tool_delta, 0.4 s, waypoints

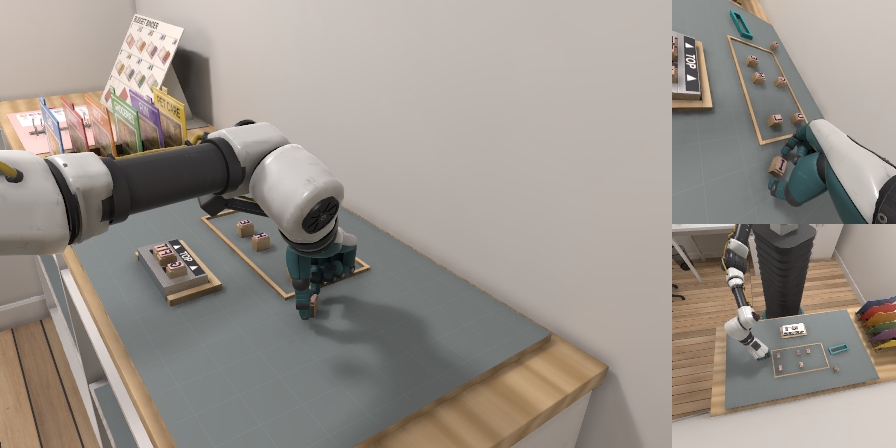R -25 404 589, 0 100 0, 21 0 98, 23, tips 15 21 124, 15 73 125, 7 43 74, -10 40 66, -21 39 60. Base. Camera 440, 1 45 89, 100 -2 0

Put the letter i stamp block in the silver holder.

R500500501500500501493t500504500i500496500m500500499r500500500l500500500 B500499500
